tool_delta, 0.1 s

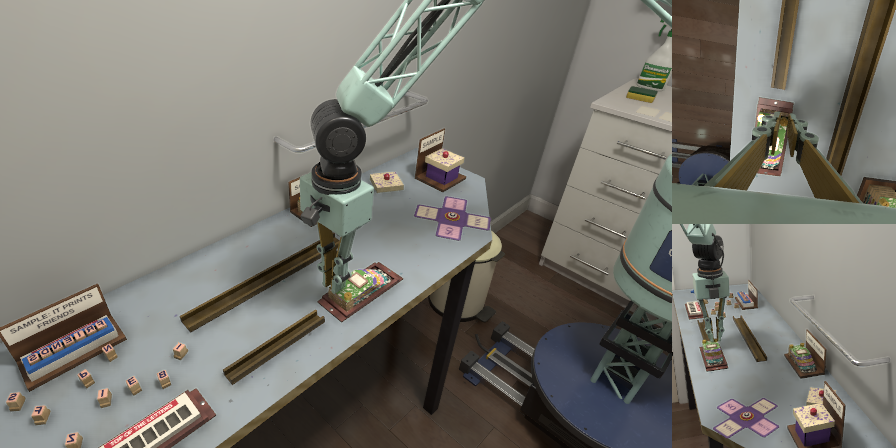R 3 664 708, -1 100 0, -69 -1 72, 14. Camera 726, 1 59 81, 100 -1 0

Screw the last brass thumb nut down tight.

R500500500499500495495
